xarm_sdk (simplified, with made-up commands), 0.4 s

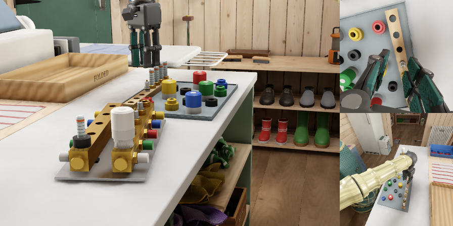R 738 -118 120, -1 1 -100, 78 -62 -2, 36. Camera 471 1144 350, 15 -95 -28, -99 -15 -2
arm.set_servo_cartesian([738.0, -118.2, 119.8, -179.1, -0.2, 51.5])
arm.set_gripper_position(273)

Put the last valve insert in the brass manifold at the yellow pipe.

arm.set_servo_cartesian([742.6, -148.9, 107.5, -179.4, -0.1, 64.4])
